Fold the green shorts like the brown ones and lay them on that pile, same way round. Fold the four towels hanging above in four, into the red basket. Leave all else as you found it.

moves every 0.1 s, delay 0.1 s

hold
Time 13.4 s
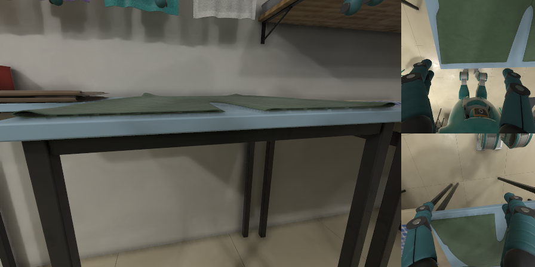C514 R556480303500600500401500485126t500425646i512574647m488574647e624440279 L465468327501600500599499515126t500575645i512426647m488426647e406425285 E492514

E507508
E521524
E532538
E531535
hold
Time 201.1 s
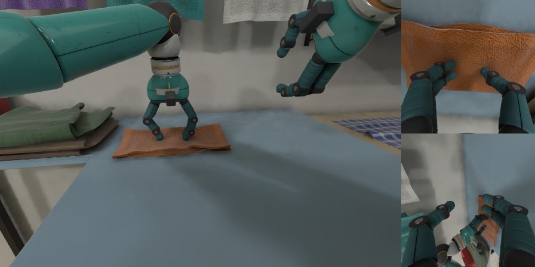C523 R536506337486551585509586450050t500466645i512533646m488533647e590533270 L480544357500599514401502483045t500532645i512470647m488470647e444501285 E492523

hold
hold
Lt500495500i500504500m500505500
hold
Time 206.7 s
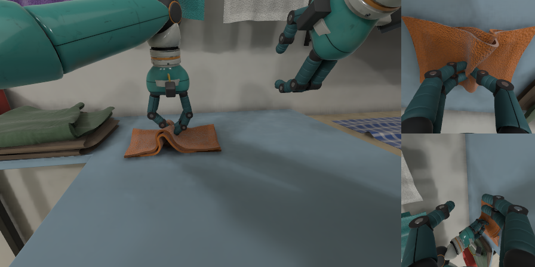C523 R535504339486548587508588453050t500466645i512533646m488533647e590532271 L480539357499599514401501483003t500512644i512491646m488493646e444499286 E492523

R499497505502500500500 L500486500
R499496505502500500500 L500485500500500501500
R499496505502500501500 L500485501
R500496505503500501500 L499485501
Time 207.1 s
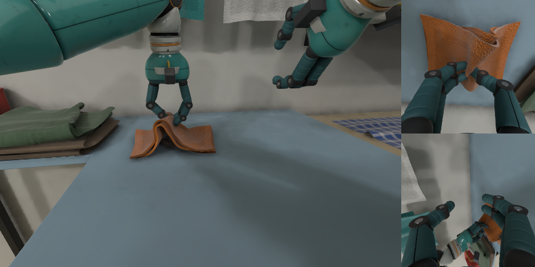C523 R535502341485545588508589455050t500466645i512533646m488533647e590532272 L480533357498599515401500483003t500512644i512491646m488493646e444496287 E492523

R500496506503500500500 L499485500501500500500
R499496506502500500500 L500485499
R499496505502500500500 L500484499501500501500
R499496505502500500500 L499484500501500501500
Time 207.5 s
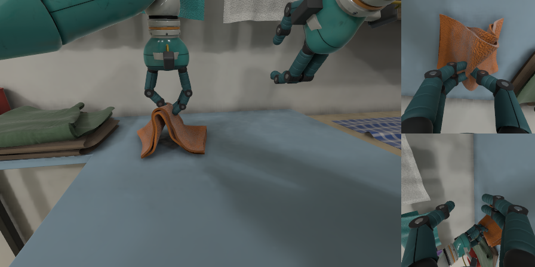C523 R534500344485542590507591459050t500466645i512533646m488533647e590532272 L480527357498599516401500483003t500512644i512491646m488493646e444494288 E492523

R499496505502500501500 L499485500501500500500
R499496505502500501500 L499486500501500500500
R500497505503500500500e497502500 L500486500
R500497505e497502500 L500487500501500500500
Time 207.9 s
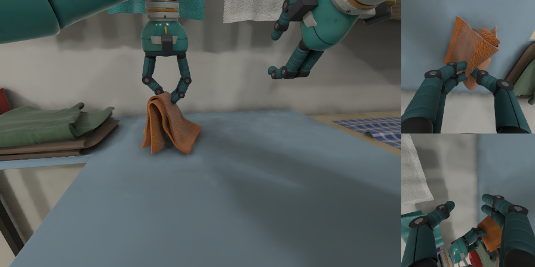C523 R534498346485539591506592461050t500466645i512533646m488533647e590531273 L480520357497598517401500483003t500512644i512491646m488493646e444491289 E492523

R500497504502500500500e498500501 L500487499
R499496504502500501500e500499501 L500488499501500500500
R499498504 L499490500
R499497503502500500500 L499490500
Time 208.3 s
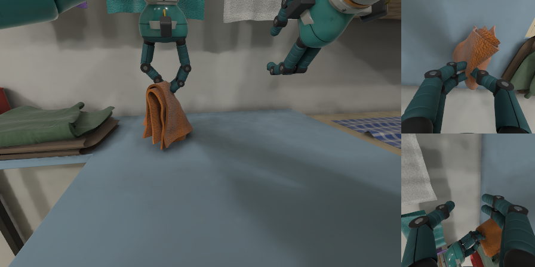C523 R534497348485536592506593465050t500466645i512533646m488533647e589531274 L480513356497598519401500483003t500512644i512491646m488493646e443488290 E492523

R500498503 L500492500
R500499502501500500500 L500493500501500500500
hold
R500499500 L499499500
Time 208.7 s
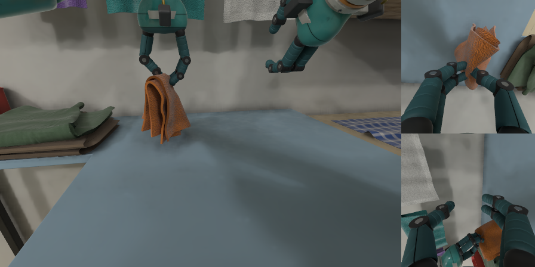C523 R534496349485534593506594466050t500466645i512533646m488533647e589531274 L480510356497598520401500483003t500512644i512491646m488493646e443487290 E492523

hold
hold
hold
hold
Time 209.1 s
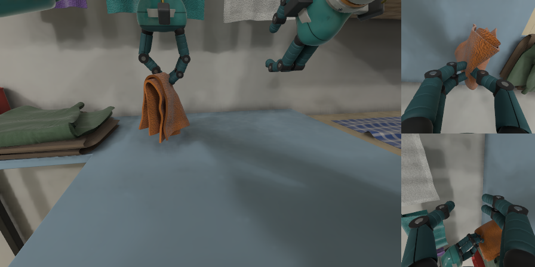C523 R534496349485534593506594467050t500466645i512533646m488533647e589531274 L480510356497598520401500483003t500512644i512491646m488493646e443487290 E492523

hold
hold
hold
hold
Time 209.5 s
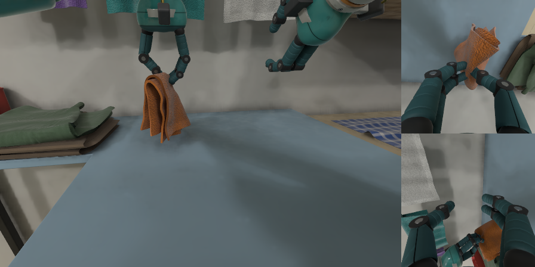C523 R534496349485534593506594467050t500466645i512533646m488533647e589531274 L480510356497598520401500483003t500512644i512491646m488493646e443487290 E492523

hold
hold
hold
hold
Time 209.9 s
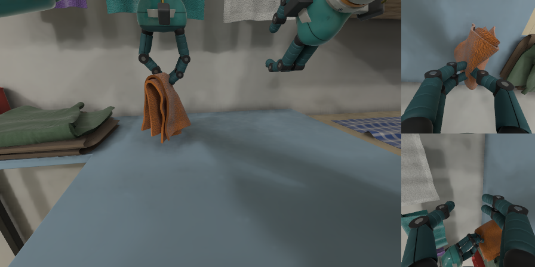C523 R534496349485534593506594467050t500466645i512533646m488533647e589531274 L480510356497598520401500483003t500512644i512491646m488493646e443487290 E492523

hold
hold
hold
hold
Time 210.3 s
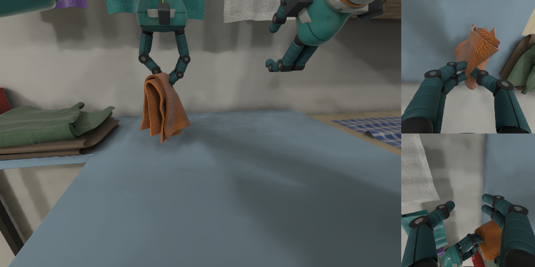C523 R534496349485534593506594467050t500466645i512533646m488533647e589531274 L480510356497598520401500483003t500512644i512491646m488493646e443487290 E492523

hold
hold
hold
hold
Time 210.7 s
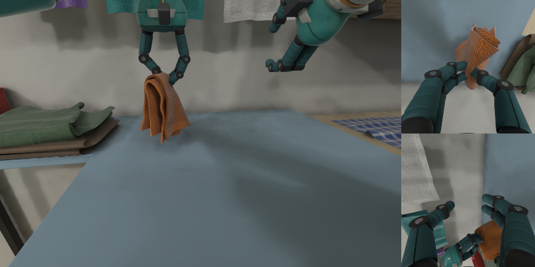C523 R534496349485534593506594467050t500466645i512533646m488533647e589531274 L480510356497598520401500483003t500512644i512491646m488493646e443487290 E492523

hold
hold
hold
hold
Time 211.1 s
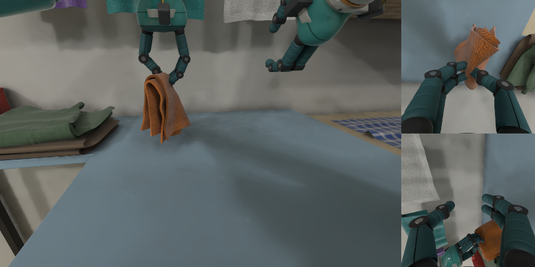C523 R534496349485534593506594467050t500466645i512533646m488533647e589531274 L480510356497598520401500483003t500512644i512491646m488493646e443487290 E492523

L500499500
L498495499501500501500
L495490498502500501500e490496500
L492487497503500500500e484493501
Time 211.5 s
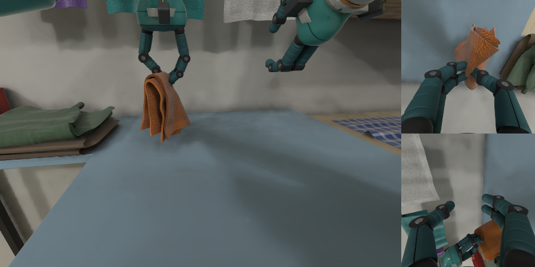C523 R534496349485534593506594467050t500466645i512533646m488533647e589531274 L479508356496598521401500483003t500512644i512491646m488493646e441486290 E492523

L491486496503501500500e482492501
L490485496503501501500e482491501
L489484496503500501500e480490500
L487483496504500500500e478489499
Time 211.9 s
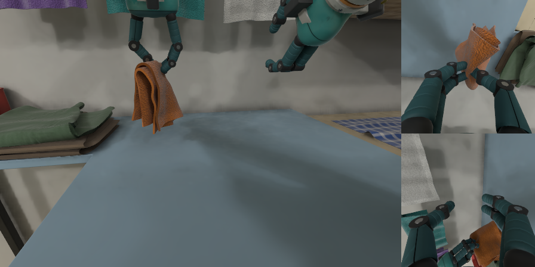C523 R534496349485534593506594466050t500466645i512533646m488533647e589531274 L475503355495597525401500484003t500512644i512491646m488493646e436483291 E492523

L485484495504500500500e477489498
L484485494504500501500e476488497
L484486495504500501500e475488496
L483486495504501500500e475487495
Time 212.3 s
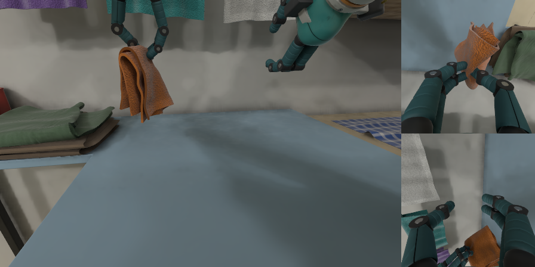C523 R534496349485534593506594467050t500466645i512533646m488533647e589531274 L469497352494595531401499483003t500512644i512491646m488493646e426478290 E492523

L481487495504500500500e474488493
L480488494504500501500e474487492
L479490494503500501500e474486491
L480490495503500500500e475486490
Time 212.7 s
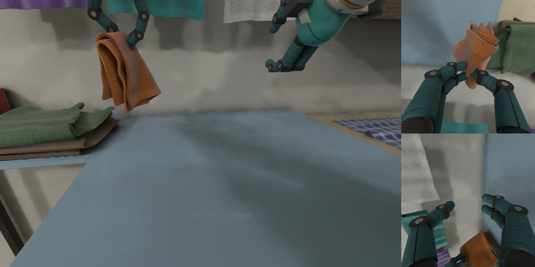C523 R534496349485534593506594467050t500466645i512533646m488533647e589531274 L461491350493593537401500484003t500512644i512491646m488493646e414473287 E492523

L480490495503500500500e475486489
L480492495503500500500e477486489
L481493496502500501500e478486488
L482494496502500501500e481486488
